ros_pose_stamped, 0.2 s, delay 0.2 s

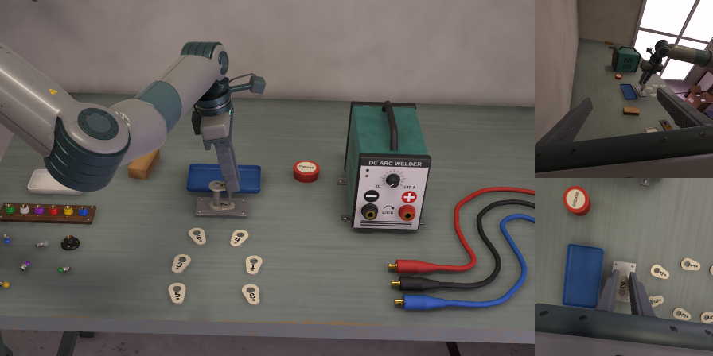R 536 -555 69, 14 -15 -98, -76 -66 -1, 21. L 508 -62 313, 32 -87 -37, -82 -45 34, 128. Camera -372 -1409 964, 62 53 -58, 66 -75 3
right_pose: {position: {x: 0.5362, y: -0.5549, z: 0.0694}, orientation: {x: 0.905, y: -0.413, z: 0.093, w: 0.040}}
right_gripper: {position: 0.0208}
left_pose: {position: {x: 0.5078, y: -0.0622, z: 0.3132}, orientation: {x: 0.755, y: -0.336, z: 0.394, w: 0.403}}
left_gripper: {position: 0.1280}

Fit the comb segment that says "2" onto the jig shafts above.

right_pose: {position: {x: 0.5357, y: -0.5547, z: 0.0590}, orientation: {x: 0.905, y: -0.414, z: 0.094, w: 0.039}}
right_gripper: {position: 0.0111}
left_pose: {position: {x: 0.5078, y: -0.0622, z: 0.3132}, orientation: {x: 0.754, y: -0.336, z: 0.394, w: 0.403}}
